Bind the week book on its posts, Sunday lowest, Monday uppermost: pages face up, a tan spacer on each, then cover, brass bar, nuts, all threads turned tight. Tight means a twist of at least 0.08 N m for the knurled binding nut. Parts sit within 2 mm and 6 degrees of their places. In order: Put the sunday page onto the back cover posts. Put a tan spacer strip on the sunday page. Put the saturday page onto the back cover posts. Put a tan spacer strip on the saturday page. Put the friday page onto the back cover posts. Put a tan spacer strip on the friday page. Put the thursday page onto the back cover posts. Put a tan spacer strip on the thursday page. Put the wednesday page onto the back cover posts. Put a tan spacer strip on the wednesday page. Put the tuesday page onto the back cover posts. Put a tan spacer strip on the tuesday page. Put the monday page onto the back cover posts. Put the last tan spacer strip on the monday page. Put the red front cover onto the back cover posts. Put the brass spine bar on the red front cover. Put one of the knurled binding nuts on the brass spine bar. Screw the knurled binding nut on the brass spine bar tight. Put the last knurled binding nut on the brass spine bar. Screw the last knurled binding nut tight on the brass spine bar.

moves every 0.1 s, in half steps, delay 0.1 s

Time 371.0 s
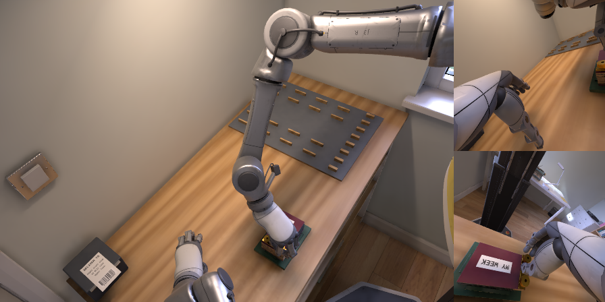C549 R520717361499600500575500434022t515531634i526570635m507570635r489544571e528605423 L466722354506594533524531408104t509510633i525388635m506387635r489387631e516661244

R502498496501396499500
R503496494501396499500e480518417
R503498497503396500500e492540439
R503500500501398501500e493532443
R501500499501398501500
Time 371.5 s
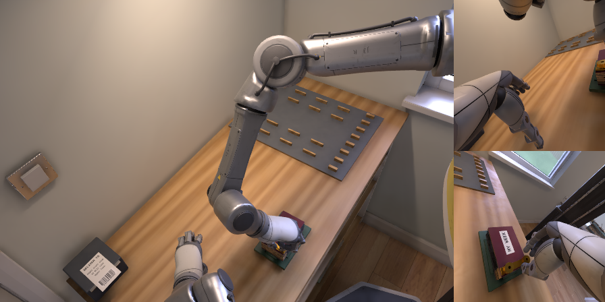C549 R520717361500600499597500525022t515531634i526570635m507570635r489544571e523609404 L466722354506594533524531408104t509510633i525388635m506387635r489387631e516661244

R503498497501396501500e489498433
R504502496503410500500
R503508497503436500500e498506463
R503510497501464501500e502516484
R503506500501484501500e502512493
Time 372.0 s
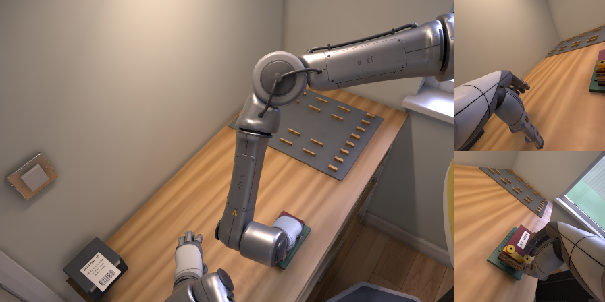C549 R520718360500600500552500585022t515531634i526570635m507570635r489544571e521609393 L466722354506594533524531408104t509510633i525388635m506387635r489387631e516661244

hold
hold
hold
hold
R503498500499502501500i500498500m500499500
